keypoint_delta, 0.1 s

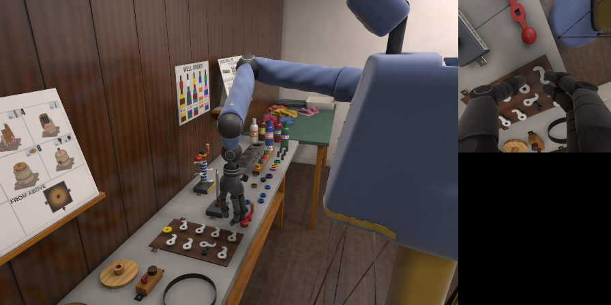R -1 645 973, -2 100 -5, 61 -3 -79, 34, tips 0 -29 177, 15 27 178, -15 27 178. Base. Camera 736, 0 36 93, 100 1 0

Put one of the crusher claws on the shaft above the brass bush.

R495508462501499508514500507t500501500i500500500m500500500 B500500500
